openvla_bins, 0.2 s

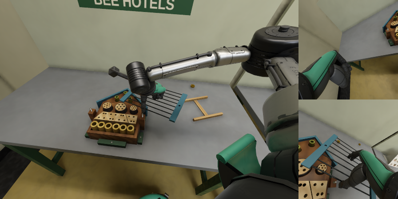R 1 11 514, -4 70 72, 48 -62 62, 87, tips 15 -4 125, 23 99 126, 6 97 125, -10 43 56, -22 41 51. L -481 98 205, -5 72 70, 32 67 -67, 0, tips 22 -44 80, 17 -48 125, 6 -43 74, -10 -41 66, -22 -39 60. Base. Head -28 39. Camera 509, 5 -72 -70

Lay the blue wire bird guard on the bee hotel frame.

102 134 120 129 113 113 189 128 128 128 128 128 128 128 128 128 128 128 128 128 128 128 128 128 128 127 128 128 0 128 128 128 128 128 128 128 128 128 128 128 128 128 128 128 128 128 128 128 128
